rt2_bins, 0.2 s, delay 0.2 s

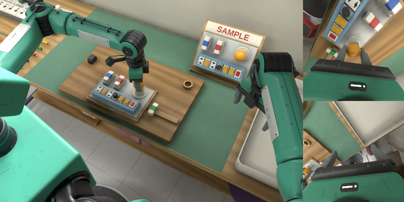R 603 -361 219, 0 1 -100, -28 -96 -1, 110. L 542 60 104, 0 0 -100, 78 63 0, 43. Camera 68 -448 942, 43 40 -81, 64 -77 -4

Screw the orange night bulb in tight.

0 128 128 128 128 128 128 0 128 128 128 128 128 128 119
